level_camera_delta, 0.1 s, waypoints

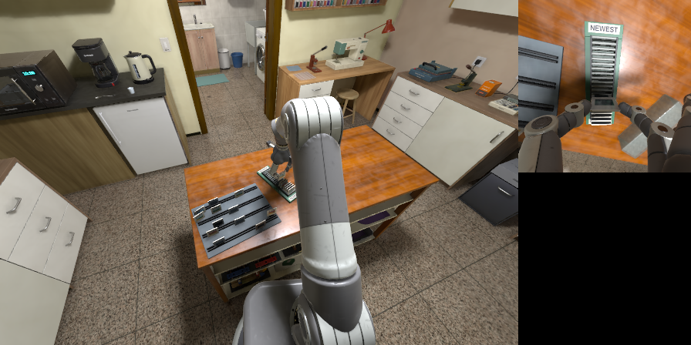R 117 716 673, 7 100 5, 77 -9 63, 45, tips 0 -35 175, 30 126 156, 0 34 178, -30 126 156. Camera 832, 0 73 68, 100 0 0

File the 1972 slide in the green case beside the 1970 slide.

R496513498504501495486t500507498i500499500m500490498r500500500
